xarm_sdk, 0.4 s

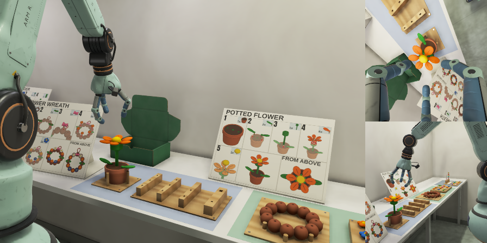R 462 143 263, 28 8 -96, -46 88 -7, 70, tips 0 -43 145, 37 21 146, -37 22 145. Base. Camera -310 -501 457, 88 42 -21, 44 -90 3
arm.set_servo_cartesian([461.6, 143.1, 263.3, -176.1, 16.5, -151.2])
arm.set_gripper_position(419)
arm.move_thumb(0.0, -43.0, 145.3)
arm.move_index(37.3, 21.5, 145.5)
arm.move_middle(-37.3, 21.6, 145.3)
base.move(0.0, 0.0, 0.0)

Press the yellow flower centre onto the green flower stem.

arm.set_servo_cartesian([460.1, 143.1, 264.5, -176.1, 16.4, -151.2])
arm.set_gripper_position(418)
arm.move_thumb(0.0, -43.5, 145.3)
arm.move_index(37.4, 21.9, 145.3)
arm.move_middle(-37.1, 21.9, 145.2)
base.move(-0.1, 0.0, 0.0)
